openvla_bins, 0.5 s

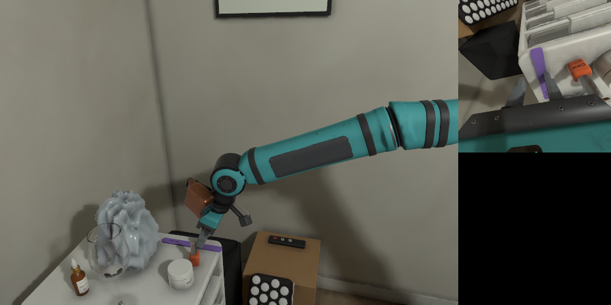R -69 233 946, -32 80 50, -29 42 -86, 38. Camera 632, -4 -90 -43

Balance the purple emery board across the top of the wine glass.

132 137 119 127 127 127 88
